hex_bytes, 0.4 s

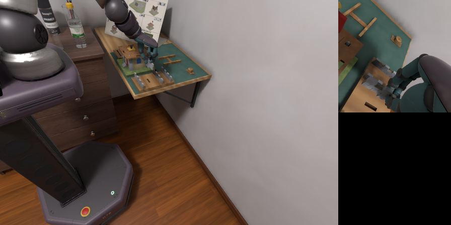R -63 386 683, 4 100 -8, 88 0 48, 2, tips 15 38 124, 24 54 126, 7 55 125, -10 41 57, -21 40 52. Base. Camera 1293, 6 73 68, 100 -9 0

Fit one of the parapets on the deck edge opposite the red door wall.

A3E8E64847E0809867FFF80B7EE804800800800800800800800800800800800800800800800
